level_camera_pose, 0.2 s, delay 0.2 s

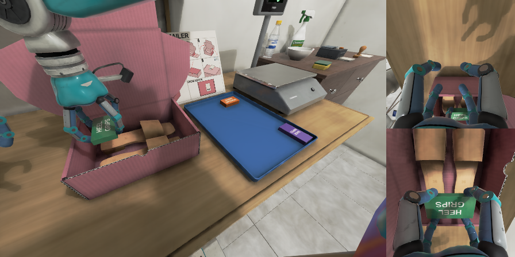R -215 201 237, 1 100 0, -30 0 -95, 67, tips 0 -40 123, 40 0 123, 0 40 123, -41 0 123. L -359 174 129, 1 100 0, -95 1 31, 52, tips 0 33 123, 33 0 123, 0 -33 123, -33 0 123. Base. Head -29 41. Camera 320, 0 66 75, 100 0 0
R446550309501600500470500405067t500500500i500500500m500500500r500500500 L410543282501600500405501531052t500500500i500500500m500500500r500500500 B500500500 E500500

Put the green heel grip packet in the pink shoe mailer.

R446553309501600500470500405052t500513497i480498495m502481496r518498496 L410543282500600500405501532052m500500499 E501500
